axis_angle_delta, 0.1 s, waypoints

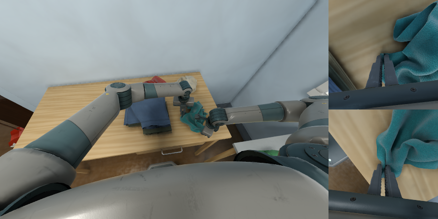R 349 -314 816, 8 -6 -99, 78 -62 10, 8. L 518 -212 815, -3 -10 -99, -28 -95 10, 7. Base. Head -9 57. Camera 123 -13 1523, 53 -8 -84, -15 -99 0

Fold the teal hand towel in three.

right position: 0.8 -1.1 4.0; rotation: -0.97 -0.09 -0.23 0.4; gripper: 0.8
left position: 0.2 1.0 4.0; rotation: 0.20 0.02 0.98 11.4; gripper: 0.7
base: 0.0 0.0 0.0
head: 0.3 -0.2
